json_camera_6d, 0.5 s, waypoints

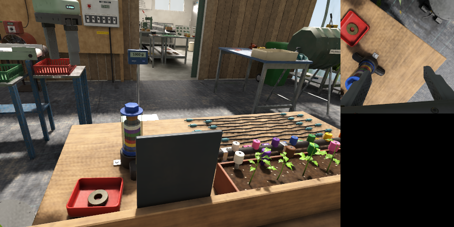R -256 -137 479, -6 91 42, -81 -29 50, 80. Camera 397, 6 -90 -42
{"arm": {"position": [-0.256, -0.137, 0.479], "rotation": [-0.577, 0.312, -0.754, -0.814, -0.287, 0.505], "gripper": 0.080}}

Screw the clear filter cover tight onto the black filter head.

{"done": true}
